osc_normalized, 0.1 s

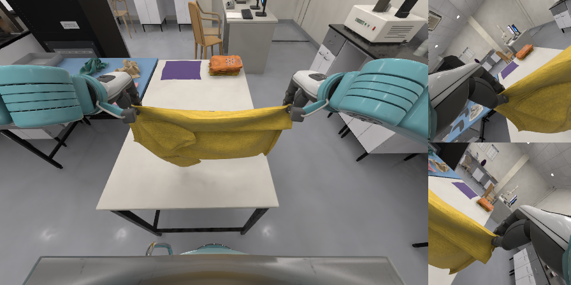R 458 -199 1172, 34 0 -94, 94 2 34, 0, tips 14 36 125, 21 49 125, 7 50 125. L 451 206 1172, 33 1 -94, -94 -1 -33, 0, tips 15 -34 125, 21 -49 125, 6 -50 126. Base. Head 0 52. Camera 116 0 1445, 62 0 -79, 0 -100 0

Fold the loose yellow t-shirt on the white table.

[0.048, 0.013, -0.042, 0.000, -0.012, -0.001, 1.00, 0.000, 0.000, 0.000, 0.000, 0.000, 0.000, 0.000, 0.000, 0.000, 0.045, 0.022, -0.039, 0.001, -0.012, -0.001, 1.00, 0.000, 0.000, 0.000, 0.000, 0.000, 0.000, 0.000, 0.000, 0.000, 0.000, 0.000, 0.000, 0.000, 0.000]
